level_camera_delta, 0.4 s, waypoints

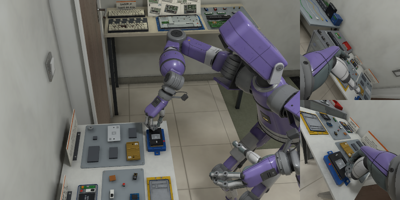R 17 969 1017, 0 100 0, -83 0 -55, 15, tips 15 32 125, 24 62 125, 7 62 125, -10 43 56. L 207 687 581, -65 31 69, 62 -31 72, 96, tips 15 12 123, 21 -106 124, 4 -106 125, -13 -107 122. Base. Camera 1029, 0 63 78, 100 1 0

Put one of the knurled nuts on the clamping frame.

R500503501500500500485t501518494i498491497m500491496r500500500 B500500500
